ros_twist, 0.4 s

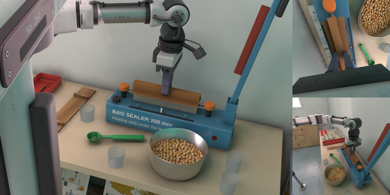R 708 -363 132, 0 0 -100, -97 26 0, 17. Base. Camera -300 -310 710, 85 0 -52, 4 -100 7

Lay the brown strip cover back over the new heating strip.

twist: {linear: {x: 0.000, y: 0.000, z: -0.008}, angular: {x: -0.01, y: -0.01, z: 0.00}}
gripper: {position: 0.000}
cmd_vel: {linear: {x: 0.000, y: 0.000}, angular: {z: 0.000}}
